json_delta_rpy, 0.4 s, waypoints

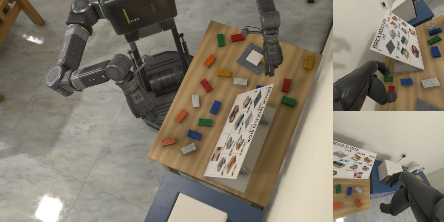R 510 -80 447, 0 -1 -100, 97 26 0, 54, tips 15 12 124, 23 81 125, 6 81 125, -10 40 66, -22 39 59. L 381 440 192, 0 0 -100, -98 18 0, 54, tips 15 -12 124, 24 -81 125, 6 -82 125, -10 -40 66, -21 -39 60. Base. Camera 1061 42 1801, -36 -4 -93, 27 95 -15

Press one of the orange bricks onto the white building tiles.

{"right": {"position": {"x": 0.1, "y": -0.8, "z": 0.0}, "rotation": {"roll": 0.4, "pitch": -0.1, "yaw": 0.0}, "grip": 0.56, "thumb": {"thumb_x": 0.4, "thumb_y": -0.2, "thumb_z": -0.1}, "index": {"index_x": 0.1, "index_y": 0.2, "index_z": 0.0}, "middle": {"middle_x": 0.2, "middle_y": -0.3, "middle_z": -0.3}, "ring": {"ring_x": 0.0, "ring_y": 0.0, "ring_z": -0.2}, "little": {"little_x": 0.0, "little_y": 0.2, "little_z": -0.1}}, "left": {"position": {"x": 1.5, "y": -31.6, "z": -8.0}, "rotation": {"roll": 0.1, "pitch": 0.2, "yaw": 0.0}, "thumb": {"thumb_x": 0.1, "thumb_y": -0.1, "thumb_z": 0.0}, "index": {"index_x": 0.0, "index_y": -0.5, "index_z": 0.0}, "middle": {"middle_x": 0.0, "middle_y": -0.1, "middle_z": 0.0}, "ring": {"ring_x": 0.0, "ring_y": -0.1, "ring_z": -0.1}, "little": {"little_x": 0.3, "little_y": 0.1, "little_z": 0.1}}, "base": {"forward": -0.1, "left": 0.3, "turn_left": 0.0}}
